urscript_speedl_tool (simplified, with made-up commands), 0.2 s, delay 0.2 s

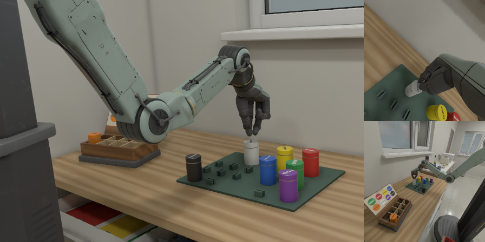R 181 356 1303, 0 100 0, 56 0 83, 0, tips 20 48 149, 31 62 150, 8 62 150, -14 48 80. Base. Camera 1274, -2 23 97, 100 8 0

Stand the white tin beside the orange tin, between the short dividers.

speedl(in_tool([0.000, -0.001, 0.005, 0.00, 0.00, 0.00]), a=5)
rq_move(133)
set_thumb([0.001, -0.061, -0.002])
set_index([-0.004, 0.049, -0.004])
set_middle([0.000, 0.066, -0.002])
set_ring([0.000, 0.000, 0.000])
set_base([0.000, 0.000, 0.00])
